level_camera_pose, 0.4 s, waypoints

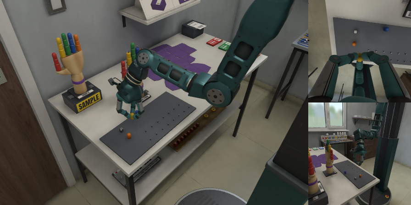R -91 661 683, 0 100 0, 91 0 41, 10, tips 0 -13 151, 12 7 151, -12 7 151. Base. Camera 790, 0 66 75, 100 1 0
R477665421500600500591500541010t500500500i500500500m500500500 B500500500

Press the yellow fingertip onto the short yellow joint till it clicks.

R474640449500600500585500552017t500524485i471483477m529483477
